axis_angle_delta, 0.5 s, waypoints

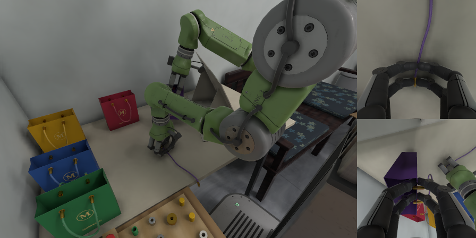R 471 69 184, 20 22 -95, -71 70 1, 0, tips 18 -5 146, 18 7 147, -18 6 146, -18 -6 146. L 387 202 -3, 1 0 -100, -7 100 0, 0, tips 18 8 130, 18 -6 130, -18 -11 130, -18 7 129. Base. Camera -17 477 509, 60 -54 -59, -67 -74 -2

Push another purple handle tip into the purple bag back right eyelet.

right position: 2.2 -2.3 -0.2; rotation: 0.00 0.00 1.00 48.0; thumb: 0.0 1.6 -0.9; index: 0.0 -2.4 -1.3; middle: 0.0 -2.3 -1.2; ring: 0.0 2.0 -1.1
left position: 0.2 0.0 1.0; rotation: -0.07 0.15 -0.99 0.5; thumb: 0.0 -1.7 -1.3; index: 0.0 2.6 -2.1; middle: 0.0 2.6 -1.9; ring: 0.0 -2.5 -2.0
base: 0.0 0.0 0.0
